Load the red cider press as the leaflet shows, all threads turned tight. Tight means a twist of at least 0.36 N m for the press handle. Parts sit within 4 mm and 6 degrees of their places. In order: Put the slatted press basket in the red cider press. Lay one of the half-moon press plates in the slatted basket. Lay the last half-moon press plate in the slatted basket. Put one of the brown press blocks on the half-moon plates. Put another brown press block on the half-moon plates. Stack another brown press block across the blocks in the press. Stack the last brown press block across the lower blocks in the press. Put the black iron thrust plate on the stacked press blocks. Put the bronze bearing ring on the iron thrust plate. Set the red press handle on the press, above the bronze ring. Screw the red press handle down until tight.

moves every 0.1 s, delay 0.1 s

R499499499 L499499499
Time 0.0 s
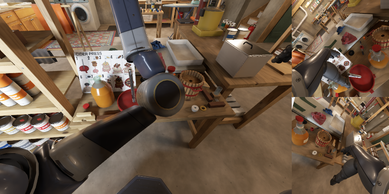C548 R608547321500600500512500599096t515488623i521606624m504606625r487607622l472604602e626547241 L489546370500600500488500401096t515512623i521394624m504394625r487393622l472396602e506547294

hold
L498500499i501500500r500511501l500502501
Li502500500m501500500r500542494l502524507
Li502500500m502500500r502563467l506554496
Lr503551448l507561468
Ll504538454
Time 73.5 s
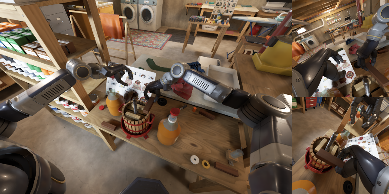C548 R503621354495599489408500540024t515527624i524566625m507567625r490543556l478542551e588572300 L476593365545589511457532416029t515475624i523432625m506431625r490460566l479460560e385573285

R473504488
R485502492
R495500496
hold
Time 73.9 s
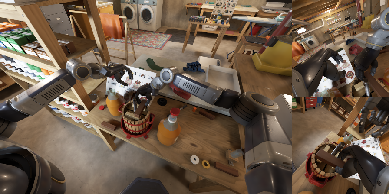C548 R495623351496599489408500540024t514527624i524566625m507567625r490543556l478542551e585573302 L476593365545589511457532416029t515475624i523432625m506431625r490460566l479460560e385573285

hold
hold
Rt504528489
R502500499 L502499499
R503500499
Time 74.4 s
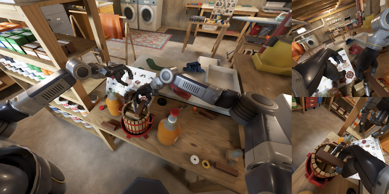C548 R495623351495599489408500540024t514527624i524566625m507567625r490543556l478542551e585573302 L476593365545589511457532416029t515475624i523432625m506431625r490460566l479460560e385573286

hold
hold
hold
R497506500501500501500
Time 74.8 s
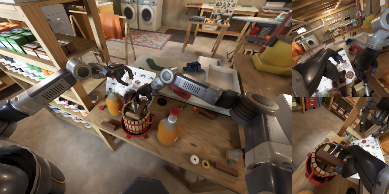C548 R496623351495599489408500540024t515527624i524566625m507567625r490543556l478542551e585573302 L476593365545589511457532416029t515475624i523432625m506431625r490460566l479460560e385573286

R493513501501500502500t505529489e495506501
R495514500
R498510499500501501500
R500505499
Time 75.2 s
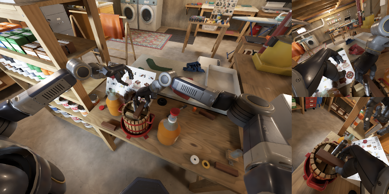C548 R494628352494599490408498540024t516527624i524566625m507566625r490543556l478542551e584575302 L476593365545589511457532416029t515475624i523432625m506431625r490460566l479460560e385573286

Rt502522493i498488497m499489496
Rt501508498i499496499m500496499
Rt500499500i500501500m500501500
Rt500498500i500502500m500502500
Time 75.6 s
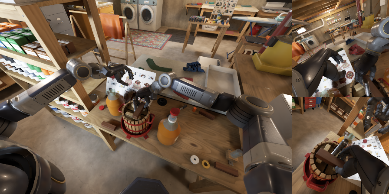C548 R493629352493599490409498541026t516526624i524568625m507567625r490543556l478542551e584576302 L476593365545589511457532416029t515475624i523432625m506431625r490460566l479460560e385573286

Rt500497500i500503500m500503500
Rt500496500i500504500m500504500
Rt500495500i500504500m500504500r500500503l501498503
Rt499497500i500502500m499503500r500499504l500499503
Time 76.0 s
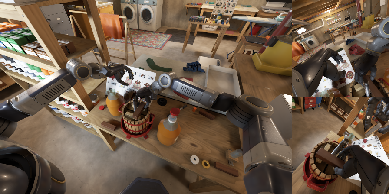C548 R493629352493599490409498541035t516522624i524572625m507571625r490542556l478542552e584576302 L476593365545589511457532416029t515475624i523432625m506431625r490460566l479460560e385573286

Rr500498507l500499504
Rr500499504l500499502
Rr500501504l501498504
Rr500500502l501499504
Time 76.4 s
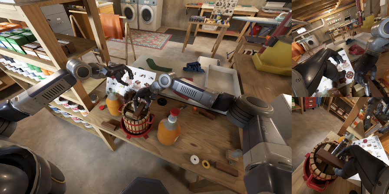C548 R493629352493599490409498541037t515520624i524573625m506573625r490541562l478540555e584576302 L476593365545589511457532416029t515475624i523432625m506431625r490460566l479460560e385573286

Rr500500502
R501496499 L499499500
R502485500r500499501 L491499510
R507474501501502500500t500496501i500505500m500505500r500499501 L482499523
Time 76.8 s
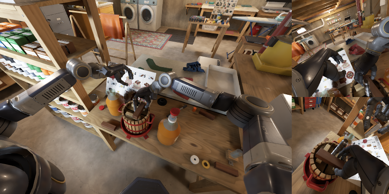C548 R494626352493599490409498541037t515520624i524573625m506573625r490541565l478539559e584575302 L474593367545589511457532416029t515475624i523432625m506431625r490460566l479460560e385573286

R526477503500509500500t500495501i500506500 L473499535
R547487503500516500500t500496500r500500501e535489482 L466499543
R560494503500520500500m500502500e542491474 L465499546
R564497503500522500500e541491470 L467499543
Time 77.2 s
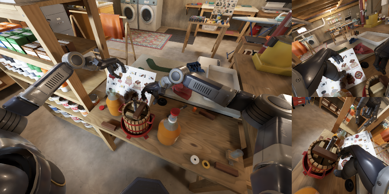C548 R511620354492599492419498559047t515516624i524578625m506578625r490540566l478539559e598570294 L460593385545589510456532416029t515475624i523432625m506431625r490460566l479460560e390576292

R564497503499523500500e536493469 L474499533
R563497504499523500500e531493469 L481499522
R563498504500523500500e527493469 L490499511
R563500503500523500500e524495468
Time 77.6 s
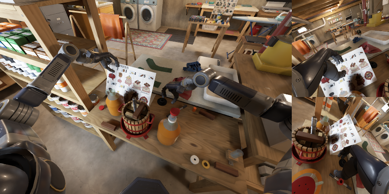C548 R535618356489599495441498581048t515516624i524579625m506578625r490540566l478539559e610567283 L452593396545589510456532416029t515475624i523432625m506431625r490460566l479460560e394575297

R562505503499523499500e519498471
R561512504499523499500e515501474
R558521504500523500500e511505478
R556528503500523500500e508509481
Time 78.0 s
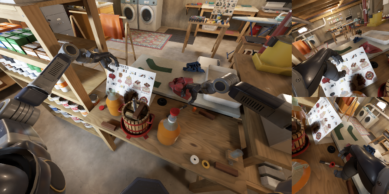C548 R562622358488599498473499596048t515516624i524579625m506578625r490540566l478539559e619566270 L452593396545589511456532416029t515475624i523432625m506431625r490460566l479460560e394575298

R553533503500523500500e505513485
R552535503500523499500e502516490
R551536503500523499500e500518492
R551536503500523500500e498519495
